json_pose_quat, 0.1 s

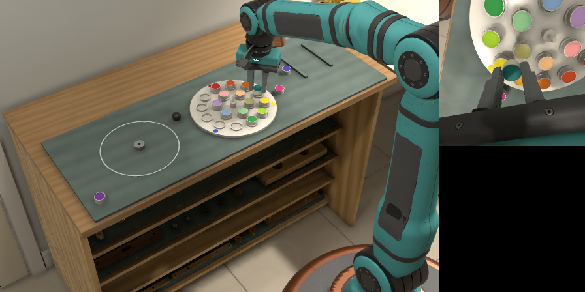R 605 106 83, 1 0 -100, 62 78 0, 25. Camera -590 687 1123, 68 -26 -69, -38 -93 -2
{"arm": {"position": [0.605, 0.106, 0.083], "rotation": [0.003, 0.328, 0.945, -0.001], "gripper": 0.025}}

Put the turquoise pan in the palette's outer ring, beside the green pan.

{"arm": {"position": [0.566, 0.164, 0.081], "rotation": [0.000, 0.328, 0.945, 0.002], "gripper": 0.016}}
